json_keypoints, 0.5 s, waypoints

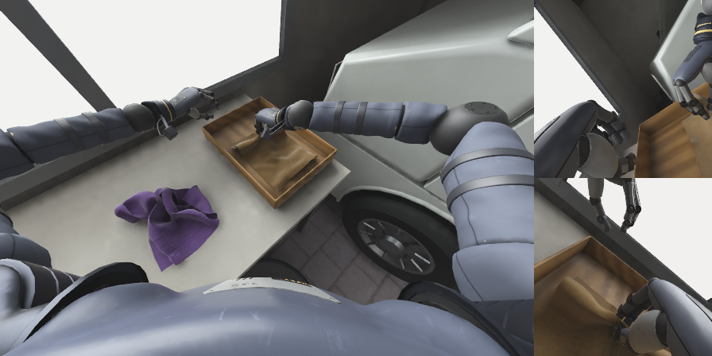R 602 50 63, 17 17 -97, 69 68 24, 2, tips 14 37 124, 21 55 126, 4 53 126, -13 49 122, -27 50 109. L 629 220 137, 49 -42 -77, -58 50 -64, 20, tips 15 -29 124, 21 -64 125, 4 -65 125, -13 -64 122, -28 -67 109. Base. Head 3 58. Camera 119 4 535, 53 3 -85, 6 -100 0
{"right": {"points": [581.5, 29.6, 179.4, 594.0, 42.2, 60.2, 609.3, 57.2, 65.4], "thumb": [13.6, 37.1, 124.2], "index": [20.8, 55.3, 125.7], "middle": [3.9, 53.1, 125.6], "ring": [-13.1, 49.4, 121.9], "little": [-27.3, 49.7, 109.5]}, "left": {"points": [569.9, 270.7, 228.7, 616.9, 230.3, 124.0, 640.1, 210.5, 149.7], "thumb": [15.2, -29.3, 124.1], "index": [21.0, -63.8, 125.5], "middle": [4.2, -64.5, 125.3], "ring": [-12.9, -64.4, 121.5], "little": [-27.8, -66.7, 109.3]}, "base": [0.0, 0.0, 0.000], "head": [0.058, 1.011]}

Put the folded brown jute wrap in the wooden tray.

{"right": {"points": [575.4, 23.1, 194.3, 596.6, 44.0, 77.6, 610.0, 57.3, 84.2], "thumb": [17.6, 57.9, 116.5], "index": [19.9, 43.8, 121.2], "middle": [4.7, 47.5, 123.3], "ring": [-12.7, 47.8, 121.1], "little": [-27.3, 49.7, 109.4]}, "left": {"points": [569.9, 270.8, 228.5, 616.8, 230.5, 123.7, 640.2, 210.5, 149.6], "thumb": [15.0, -29.6, 124.9], "index": [21.0, -64.0, 125.5], "middle": [4.3, -64.7, 125.3], "ring": [-13.0, -64.4, 121.6], "little": [-27.9, -67.3, 109.3]}, "head": [0.055, 1.010]}
